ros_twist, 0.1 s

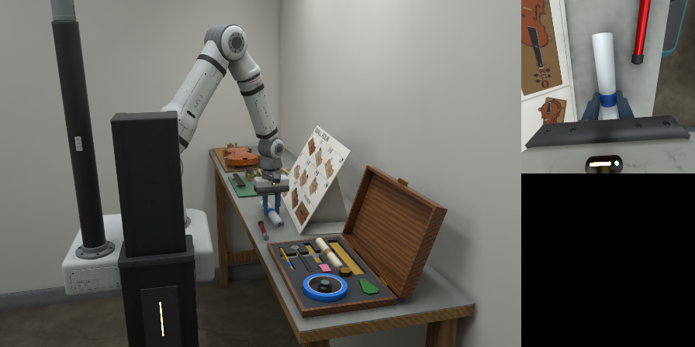R 274 -358 23, 0 0 -100, -6 100 0, 28. Base. Camera -1103 -70 582, 94 -17 -29, -18 -98 -1

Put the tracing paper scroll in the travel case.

twist: {linear: {x: 0.001, y: -0.001, z: 0.127}, angular: {x: 0.00, y: 0.00, z: 0.00}}
gripper: {position: 0.024}
cmd_vel: {linear: {x: 0.000, y: 0.000}, angular: {z: 0.00}}
